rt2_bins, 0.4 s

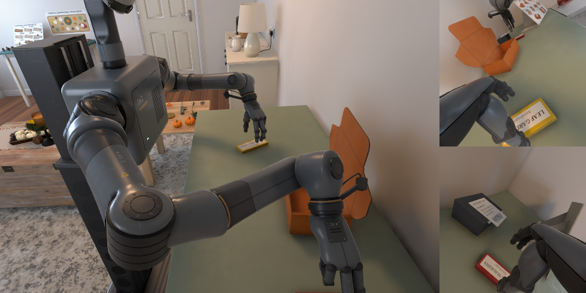R 596 -358 886, 2 -4 -100, 16 -99 4, 73, tips 17 2 123, 28 92 125, 6 92 124, -13 40 67. L 420 294 846, -6 -8 -100, -57 82 -3, 84, tips 16 4 124, 28 -97 125, 6 -97 125, -13 -40 67. Base. Camera 428 -690 1406, -13 84 -53, 99 11 -6

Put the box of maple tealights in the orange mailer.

0 127 126 100 128 128 115 60 128 128 128 128 128 128 128 128 128 128 128 128 128 128 128 128 128 128 31 128 128 128 128 128 128 128 128 128 128 128 128 128 128 128
